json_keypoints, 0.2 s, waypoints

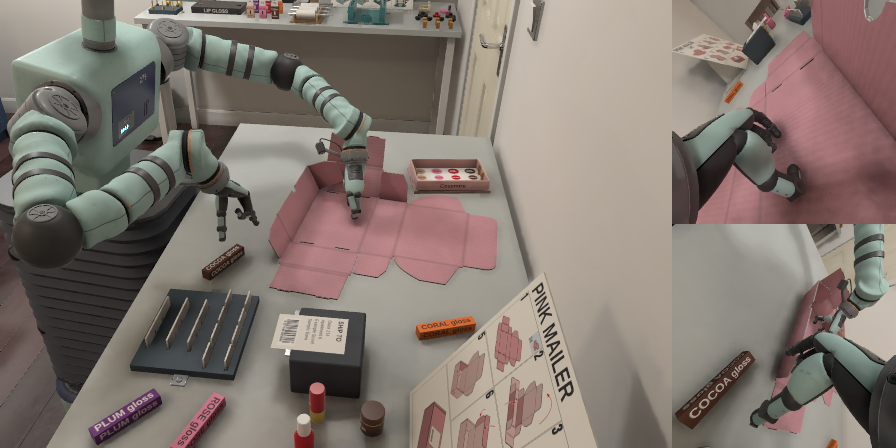R 406 -174 80, 22 -27 -94, 39 91 -17, 60, tips 13 -10 103, 13 87 104, 5 37 62. L 593 50 1, 0 0 -100, -32 95 0, 29, tips 13 -11 90, 13 -67 91, 5 -37 62. Base. Camera 771 -1045 726, -16 81 -56, 98 20 1
{"right": {"points": [379.3, -141.3, 192.0, 390.4, -210.0, 86.4, 421.4, -137.4, 72.8], "thumb": [12.7, -10.5, 103.0], "index": [13.2, 87.3, 104.4], "middle": [5.5, 37.0, 62.1]}, "left": {"points": [593.5, 50.5, 120.9, 585.4, 73.2, 0.8, 601.2, 27.2, 0.9], "thumb": [12.5, -10.7, 90.4], "index": [13.0, -67.2, 91.1], "middle": [4.8, -36.8, 62.4]}, "base": [0.0, 0.0, 0.000]}

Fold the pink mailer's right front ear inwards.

{"right": {"points": [391.7, -144.9, 158.7, 402.2, -213.9, 53.2, 433.0, -141.5, 39.2], "thumb": [12.9, -9.7, 103.5], "index": [13.2, 89.2, 104.5], "middle": [5.5, 37.0, 62.9]}, "left": {"points": [593.4, 50.4, 107.7, 585.2, 73.2, -12.3, 601.1, 27.1, -12.3], "thumb": [12.5, -10.6, 90.5], "index": [12.9, -67.4, 91.4]}, "base": [0.0, -0.1, 0.000]}
